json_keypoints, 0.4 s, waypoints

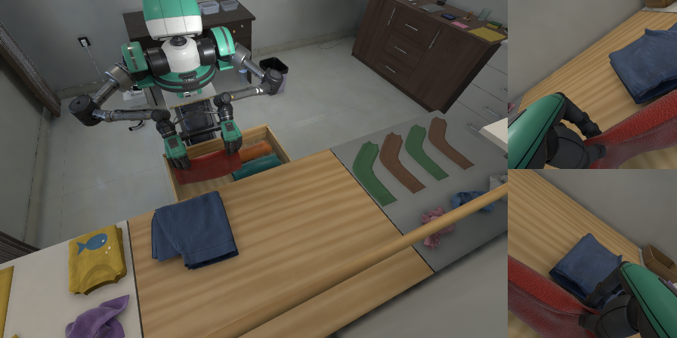R 540 -143 950, 14 9 -99, 99 1 14, 4, tips 16 32 125, 21 51 126, 6 51 126, -13 48 122, -28 49 110. L 542 40 951, 14 -9 -99, -99 0 -14, 5, tips 16 -32 125, 21 -52 126, 9 -52 126, -13 -47 122, -27 -49 110. Base. Camera 1216 -144 1738, -55 25 -80, 40 92 1
{"right": {"points": [523.2, -153.7, 1067.9, 528.1, -142.9, 947.9, 551.6, -142.8, 951.2], "thumb": [15.9, 32.1, 125.1], "index": [21.0, 50.6, 125.7], "middle": [5.8, 51.0, 126.0], "ring": [-12.5, 47.5, 121.7], "little": [-27.9, 49.4, 109.6]}, "left": {"points": [525.3, 51.1, 1069.0, 529.4, 40.1, 948.9, 554.0, 40.1, 952.3], "thumb": [16.0, -32.2, 125.1], "index": [21.1, -52.3, 126.2], "middle": [8.7, -51.8, 126.2], "ring": [-12.8, -47.4, 121.8], "little": [-27.1, -49.5, 109.6]}, "base": [0.0, 0.0, 0.000]}

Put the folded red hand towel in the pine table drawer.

{"right": {"points": [523.7, -151.6, 1068.1, 530.3, -141.1, 948.4, 550.1, -141.0, 951.1], "thumb": [19.4, 70.1, 107.3], "index": [18.7, 27.8, 114.5], "middle": [5.2, 39.2, 119.8], "ring": [-12.3, 46.8, 121.4], "little": [-27.8, 49.7, 109.6]}, "left": {"points": [525.8, 53.4, 1068.8, 532.1, 42.1, 949.1, 551.9, 42.1, 951.8], "thumb": [19.6, -71.9, 105.9], "index": [18.9, -30.3, 115.9], "middle": [5.4, -38.9, 119.6], "ring": [-12.8, -47.2, 121.7]}, "base": [-3.7, -24.9, 0.008]}
